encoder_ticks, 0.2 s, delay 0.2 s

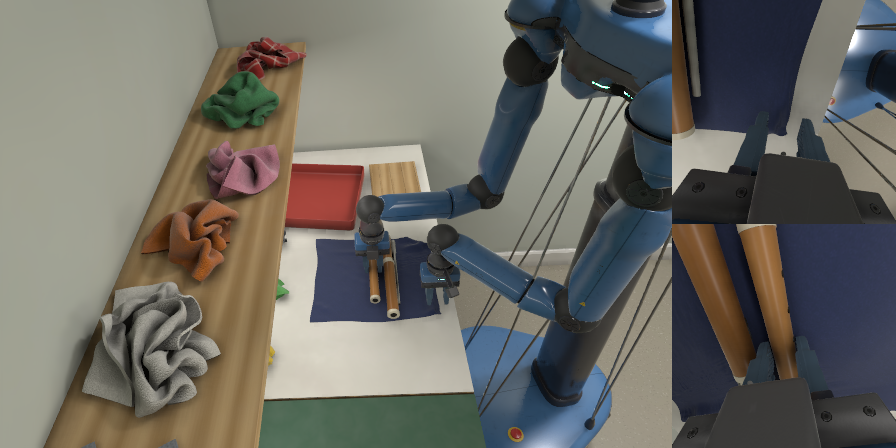R joints -3 3 96 0 -100 -78, 456 -198 786, 0 0 -100, 99 -16 0, 28. L joints -47 -2 104 0 -102 -52, 313 -39 796, 0 0 -100, -99 17 0, 34. Torso joints 689. Base. Camera 630 750 1855, -6 -73 -68, -98 16 -8
2019,2084,3146,2051,914,1159,28,1510,2029,3229,2052,886,1452,34,689,0,0,2048

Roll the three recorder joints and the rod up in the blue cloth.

2019,2081,3145,2051,916,1160,43,1510,2029,3229,2052,886,1452,34,689,0,0,2048
